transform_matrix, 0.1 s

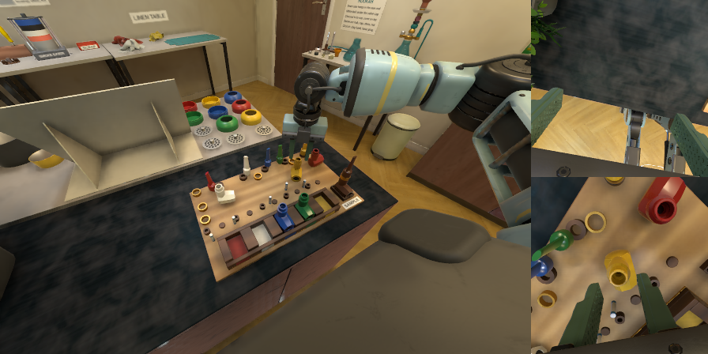R 536 -329 103, -1 0 -100, -64 -77 0, 36. L 438 271 261, 0 0 -100, 0 -100 0, 110. Base. Head -29 48. Camera 223 -38 462, 59 -32 -74, -48 -88 0
right matrix: 0.769 -0.640 -0.007 0.536 -0.640 -0.769 0.000 -0.329 -0.005 0.005 -1.000 0.103; gripper: 0.036
left matrix: 1.000 0.001 0.000 0.438 0.001 -1.000 -0.001 0.271 0.000 0.001 -1.000 0.261; gripper: 0.110
base: 0.000 0.000 0.000
head: -0.504 0.837

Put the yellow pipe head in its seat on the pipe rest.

right matrix: 0.768 -0.640 -0.002 0.540 -0.640 -0.768 -0.004 -0.333 0.001 0.004 -1.000 0.102
left matrix: 1.000 0.001 0.000 0.438 0.001 -1.000 -0.001 0.272 0.000 0.001 -1.000 0.261
